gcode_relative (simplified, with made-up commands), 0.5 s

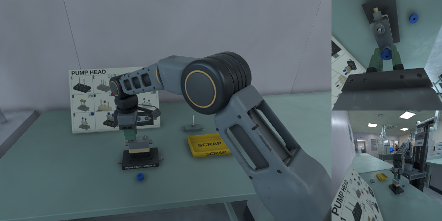R 482 361 132, 0 0 -100, -100 1 0, 24. Base. Camera -86 253 544, 87 -3 -49, -5 -100 -2

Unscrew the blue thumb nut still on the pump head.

G91 G1 X0.7 Y0.1 Z0.1 A-0.1 B-0.2 C57.7 S0.0
